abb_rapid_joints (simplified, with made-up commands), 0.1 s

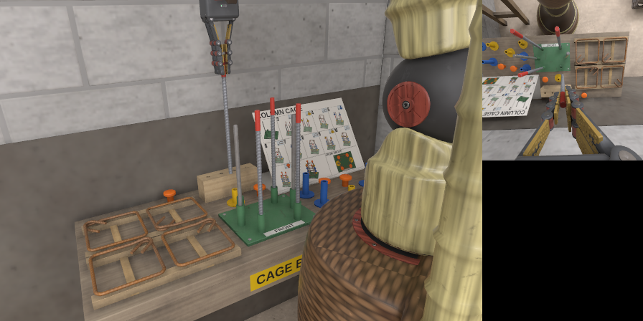R joints 23 10 20 80 0 69 2, 580 -232 445, 1 -1 -100, 42 91 0, 10. Torso joints 223. Base. Camera -25 481 518, 58 -74 -35, -80 -60 -5
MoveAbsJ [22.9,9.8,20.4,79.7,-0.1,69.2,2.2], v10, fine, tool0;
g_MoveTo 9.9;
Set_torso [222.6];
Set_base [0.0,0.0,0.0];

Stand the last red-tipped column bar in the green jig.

MoveAbsJ [23.4,5.7,23.5,86.0,-0.1,64.6,1.7], v300, fine, tool0;
g_MoveTo 0.0;
Set_base [0.0,-0.2,0.0];
